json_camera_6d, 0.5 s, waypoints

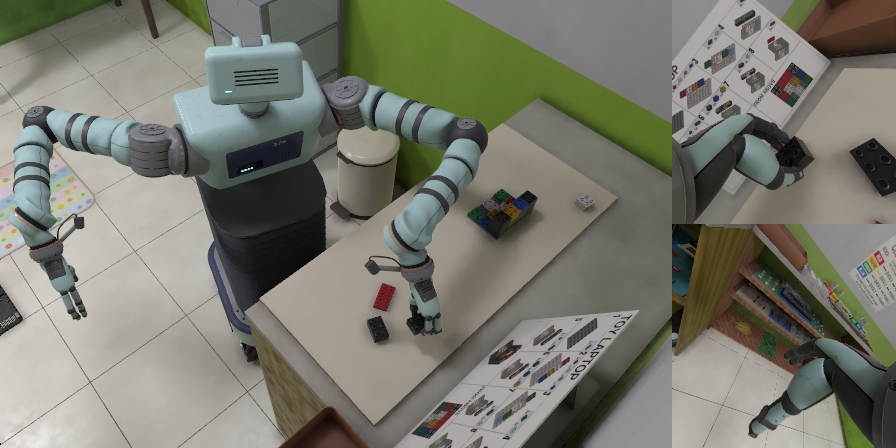R -577 162 1216, 0 60 80, 41 73 -55, 81, tips 13 -10 103, 18 89 104, 3 90 105. L 172 198 1103, 0 61 80, -51 -68 52, 26, tips 13 -20 104, 20 -58 105, 6 -59 105. Base. Camera 1892, 0 -60 -80
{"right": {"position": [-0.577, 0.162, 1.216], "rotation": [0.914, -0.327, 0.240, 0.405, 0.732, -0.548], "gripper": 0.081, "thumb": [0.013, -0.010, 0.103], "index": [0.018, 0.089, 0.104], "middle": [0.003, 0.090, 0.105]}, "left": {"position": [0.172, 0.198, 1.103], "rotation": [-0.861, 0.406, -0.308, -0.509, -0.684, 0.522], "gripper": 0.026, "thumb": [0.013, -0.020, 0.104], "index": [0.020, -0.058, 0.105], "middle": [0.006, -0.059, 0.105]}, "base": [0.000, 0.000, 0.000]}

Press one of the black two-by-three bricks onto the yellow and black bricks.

{"right": {"position": [-0.577, 0.161, 1.216], "rotation": [0.914, -0.326, 0.240, 0.405, 0.732, -0.547], "gripper": 0.081, "thumb": [0.013, -0.010, 0.103], "index": [0.018, 0.089, 0.104], "middle": [0.003, 0.090, 0.105]}, "left": {"position": [0.296, 0.063, 1.178], "rotation": [-0.811, 0.473, -0.345, -0.585, -0.653, 0.481], "gripper": 0.011, "thumb": [0.015, -0.044, 0.096], "index": [0.019, -0.046, 0.101], "middle": [0.005, -0.048, 0.101]}, "base": [0.000, 0.000, 0.000]}
